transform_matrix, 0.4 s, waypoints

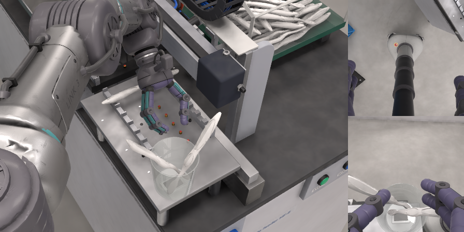R 340 -268 1066, -63 -52 -58, -70 70 14, 27, tips 0 -20 96, 8 19 97, -8 19 97. L 326 18 1295, 0 0 -100, 0 -100 0, 83, tips 0 50 96, 8 -49 97, -8 -49 97. Camera -145 -352 1657, 64 11 -76, 20 -98 3
right matrix: -0.333 -0.698 -0.634 0.340 -0.491 0.703 -0.515 -0.268 0.805 0.140 -0.576 1.066; gripper: 0.027; thumb: 0.000 -0.020 0.096; index: 0.008 0.019 0.097; middle: -0.008 0.019 0.097
left matrix: 1.000 0.002 0.001 0.326 0.002 -1.000 0.000 0.018 0.001 0.000 -1.000 1.295; gripper: 0.083; thumb: 0.000 0.050 0.096; index: 0.008 -0.049 0.097; middle: -0.008 -0.049 0.097

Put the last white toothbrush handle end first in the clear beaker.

right matrix: -0.755 -0.422 -0.501 0.379 -0.345 0.906 -0.243 -0.224 0.557 -0.011 -0.831 1.066; gripper: 0.019; thumb: 0.000 -0.015 0.095; index: 0.008 0.014 0.096; middle: -0.008 0.016 0.097
left matrix: 1.000 0.002 0.001 0.326 0.002 -1.000 0.000 0.017 0.001 0.000 -1.000 1.295
